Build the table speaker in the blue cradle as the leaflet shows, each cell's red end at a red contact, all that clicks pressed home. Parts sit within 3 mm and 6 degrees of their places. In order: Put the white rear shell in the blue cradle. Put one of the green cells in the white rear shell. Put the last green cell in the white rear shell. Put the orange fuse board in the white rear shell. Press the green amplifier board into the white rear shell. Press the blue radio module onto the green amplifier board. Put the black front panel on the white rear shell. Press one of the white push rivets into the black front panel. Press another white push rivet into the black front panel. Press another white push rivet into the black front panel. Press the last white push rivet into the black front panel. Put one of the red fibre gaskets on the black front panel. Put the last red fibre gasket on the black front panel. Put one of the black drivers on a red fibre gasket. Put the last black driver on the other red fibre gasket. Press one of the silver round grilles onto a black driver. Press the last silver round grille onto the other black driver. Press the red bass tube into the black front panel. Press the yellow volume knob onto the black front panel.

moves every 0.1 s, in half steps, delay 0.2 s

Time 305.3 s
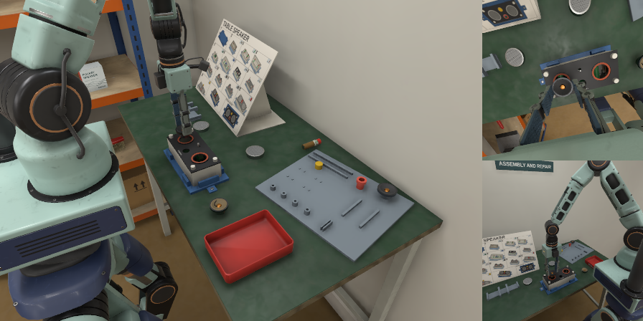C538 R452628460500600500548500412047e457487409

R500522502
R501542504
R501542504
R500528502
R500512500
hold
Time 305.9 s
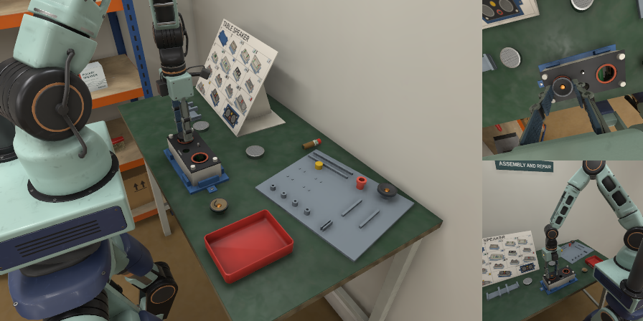C538 R453636460500600500548500412047e457491415

hold
R500502500500500500510
R500502500500500500506
hold
hold
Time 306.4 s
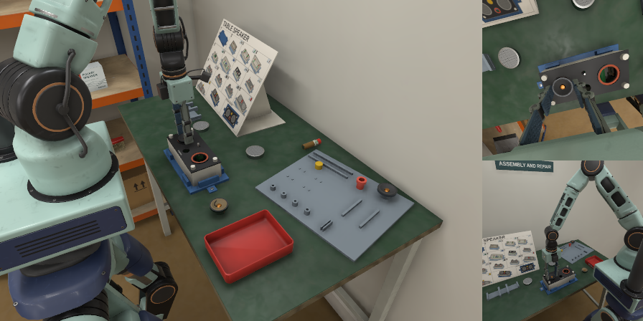C538 R453637460500600500548500412053e457491415

R504494497
R511480496
R536474487
R570480473e540492454
R601488463
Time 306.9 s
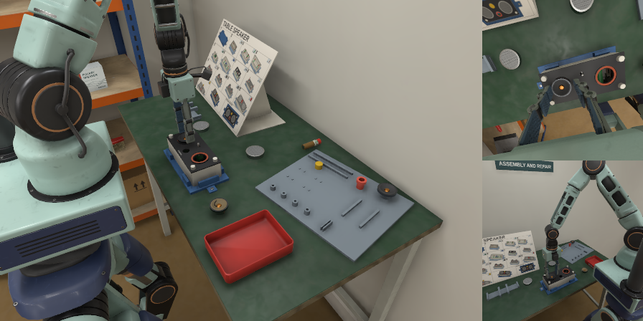C538 R456633459501600500548500412053e459489412

R618492458
R622494455
R622498453
R624500453
R624502455
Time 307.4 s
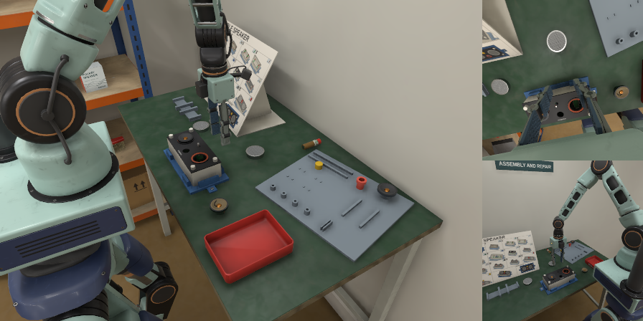C538 R487631447500600500548500412053e474491397

R622502455
R624502455e551528454
R620504456e549534454
R622506455e545538459
R624506455e544542463
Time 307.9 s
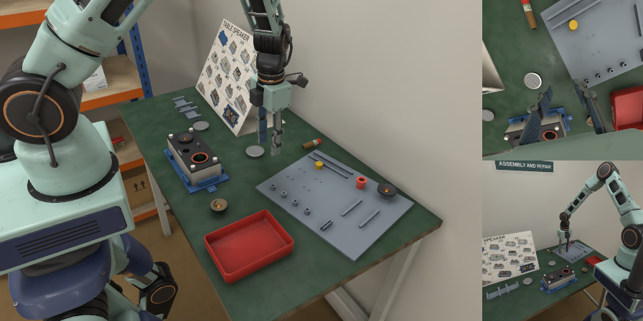C538 R520632435499600500548500412053e488498383

R622506455e543546468
R624508455e541552470
R622508455e540560476
R624510455e539568481
R622512455
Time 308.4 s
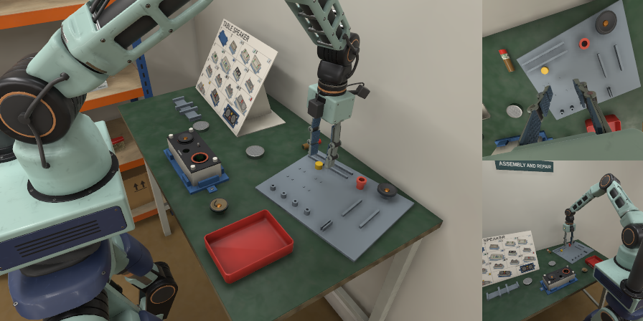C538 R554633422499600500548501412053e501513374

R618514456499500496500
R610516459
R592516467
R563518478
R535514490
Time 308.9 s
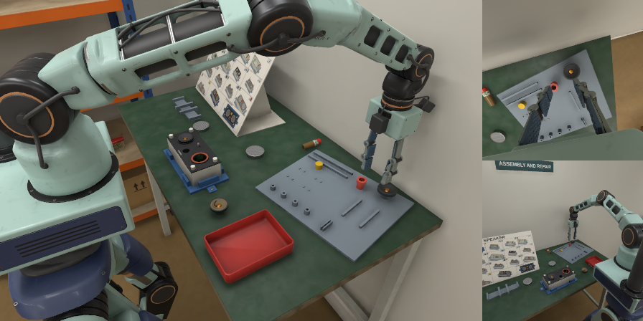C538 R584637410499600500548501412053e510537374

R514506499
hold
hold
hold
hold
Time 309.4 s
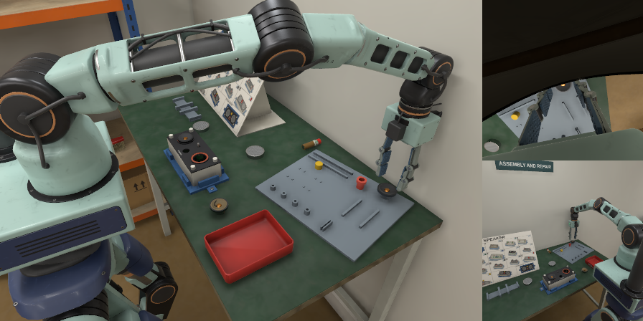C538 R588639409500600500548500412053e511543376

R498516498500500500507
R495532497
R498536498
R500526500
R500514500
